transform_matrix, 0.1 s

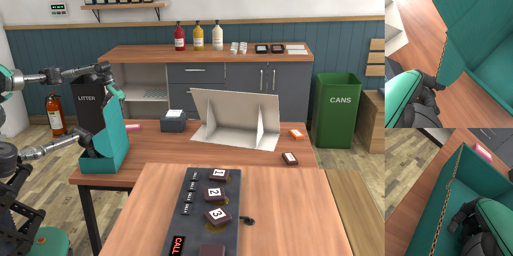R 503 -17 9, 1 0 -100, 30 96 0, 34, tips 15 8 116, 17 71 117, 6 43 74, -10 40 66, -21 39 60. L 570 206 166, -31 2 -95, -86 41 29, 71, tips 15 12 123, 14 -105 124, 6 -44 74, -10 -40 66, -21 -39 60. Base. Camera 832 -1430 814, 7 90 -43, 99 -10 -5
right matrix: -0.955 0.297 0.010 0.503 0.297 0.955 0.001 -0.017 -0.010 0.004 -1.000 0.009; gripper: 0.034; thumb: 0.015 0.008 0.116; index: 0.017 0.071 0.117; middle: 0.006 0.043 0.074; ring: -0.010 0.040 0.066; little: -0.021 0.039 0.060
left matrix: -0.395 -0.865 -0.310 0.570 -0.912 0.409 0.022 0.206 0.108 0.291 -0.951 0.166; gripper: 0.071; thumb: 0.015 0.012 0.123; index: 0.014 -0.105 0.124; middle: 0.006 -0.044 0.074; ring: -0.010 -0.040 0.066; little: -0.021 -0.039 0.060
base: 0.000 0.000 0.000

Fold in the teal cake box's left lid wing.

right matrix: -0.956 0.294 -0.005 0.500 0.294 0.956 -0.014 -0.021 0.000 -0.015 -1.000 -0.008; gripper: 0.037; thumb: 0.014 0.010 0.116; index: 0.016 0.080 0.120; ring: -0.011 0.040 0.066; little: -0.021 0.040 0.059
left matrix: -0.496 -0.835 -0.239 0.547 -0.862 0.506 0.019 0.201 0.105 0.215 -0.971 0.162; gripper: 0.072; thumb: 0.015 0.013 0.123; index: 0.016 -0.107 0.124; middle: 0.006 -0.044 0.075; little: -0.021 -0.039 0.059
